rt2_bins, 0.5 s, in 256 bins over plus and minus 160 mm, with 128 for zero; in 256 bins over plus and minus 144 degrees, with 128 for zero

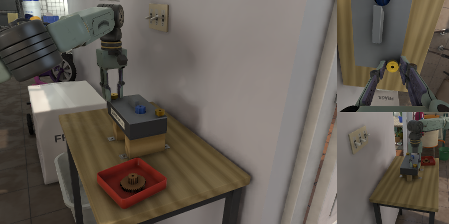R 721 -69 920, 0 0 -100, -99 12 0, 35. Camera 263 -825 1214, 63 67 -38, 74 -67 3

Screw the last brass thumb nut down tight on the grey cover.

0 129 128 128 128 128 185 180
